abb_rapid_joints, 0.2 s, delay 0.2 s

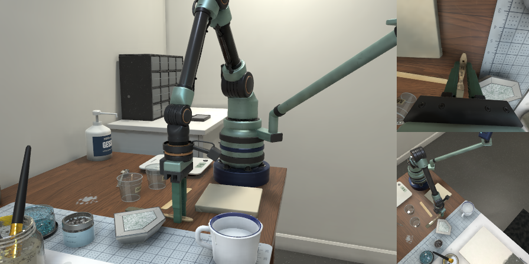R joints -31 29 127 25 76, 283 170 12, 0 0 -100, 71 71 0, 17. Camera 549 801 350, -44 -88 -21, -89 45 0
MoveAbsJ [-31.0,28.7,126.9,24.7,76.0], vmax, fine, tool0;
g_MoveTo 17.0;

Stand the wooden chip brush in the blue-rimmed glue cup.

MoveAbsJ [-31.4,22.6,128.4,28.3,78.4], vmax, fine, tool0;
g_MoveTo 10.6;
